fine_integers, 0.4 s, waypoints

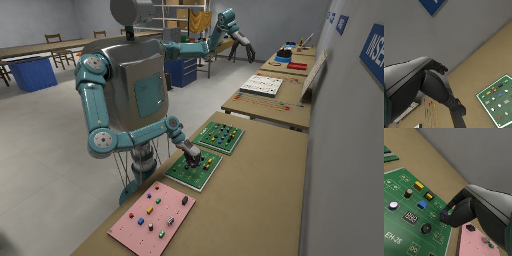R 442 -121 59, 4 0 -100, 100 -4 4, 4, tips 15 32 124, 16 59 126, 7 45 65. L 471 350 448, 0 0 -100, -100 0 0, 96, tips 15 12 123, 21 -106 124, 4 -106 125. Base. Camera 754 -714 682, -40 75 -53, 88 48 1
44158,-12121,5899,22425,21606,355,432,1521,3228,12411,1567,5860,12576,678,4461,6499,47074,34962,44818,-22203,22190,-26,9600,1520,1201,12309,2117,-10566,12424,411,-10619,12530,0,0,0

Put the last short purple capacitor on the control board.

44573,-10895,3203,22451,21581,395,0,1607,3895,12226,1673,5228,12356,675,4466,6495,47060,34938,44847,-22195,22181,-67,9600,1520,1201,12309,2117,-10566,12424,411,-10619,12530,-8,-27,1
